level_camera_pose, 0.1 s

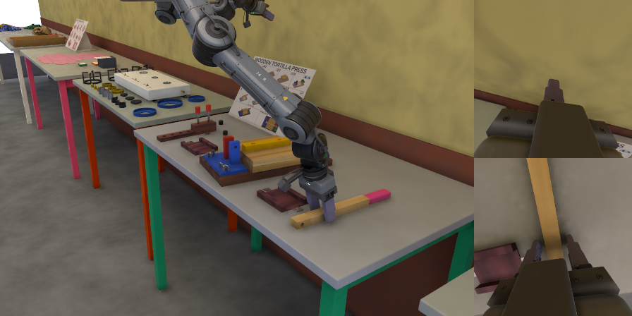R 228 568 1005, 25 96 15, 50 0 -87, 52. L 150 145 2000, 69 42 58, 64 0 -77, 0. Base. Camera 1407, 0 38 92, 100 0 0
R557642501525596515550500413052 L538536750569542558564500423000 B500500500

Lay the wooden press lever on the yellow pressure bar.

R557642501525596514550500413052
